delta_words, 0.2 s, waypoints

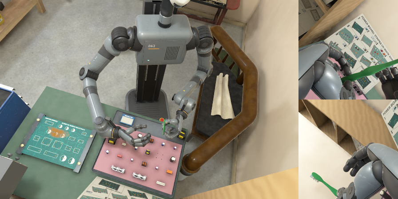R 62 933 346, 92 -12 36, 34 -18 -92, 36, tips 17 21 124, 26 72 125, 6 73 125, -15 73 121. L 157 997 369, -94 8 -32, -33 -18 93, 2, tips 17 -32 107, 25 -56 108, 6 -45 64, -14 -42 57. Base. Camera 1164, 7 87 49, 100 -8 0

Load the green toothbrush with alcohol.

R right 0 open 1t500500500i500500500m500500500r500500500 L left 10 up 8 away 5 ccw 2 tipleft 5 close 2t501495498i500505497m500500500r500500500 B500500500
